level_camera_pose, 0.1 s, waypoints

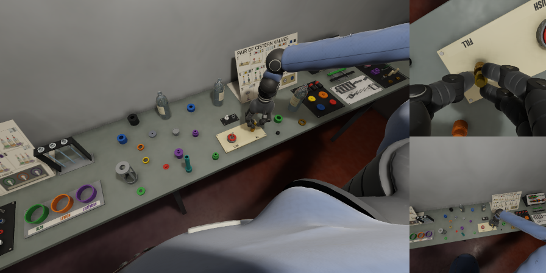R 261 812 608, 0 100 0, -100 0 10, 7, tips 0 -16 177, 15 14 178, -15 14 178. Base. Head -21 57. Camera 891, 0 84 54, 100 0 0
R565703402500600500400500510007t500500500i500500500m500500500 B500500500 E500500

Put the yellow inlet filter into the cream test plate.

R565705402500600499400500509000t500505498i500496499m500497499 B500501500 E501500
